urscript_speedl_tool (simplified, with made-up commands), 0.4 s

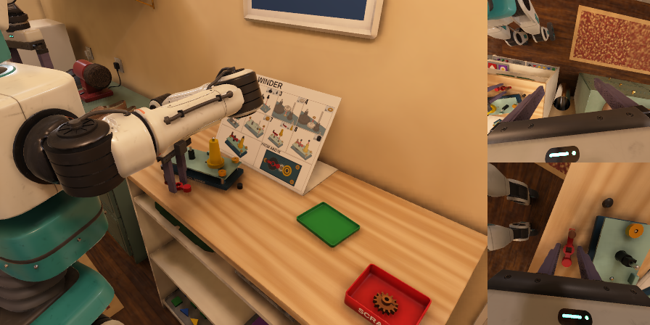R -225 598 810, 0 100 0, 47 0 88, 42. L -630 321 949, 0 100 0, -89 0 46, 128. Base. Camera 1454, -2 54 84, 100 3 0

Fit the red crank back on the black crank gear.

right: speedl(in_tool([0.000, 0.000, 0.003, 0.00, 0.00, 0.00]), a=5)
right: rq_move(251)
left: speedl(in_tool([0.000, 0.000, 0.000, 0.00, 0.00, 0.00]), a=5)
left: rq_move(0)
set_base([0.000, 0.000, 0.000])
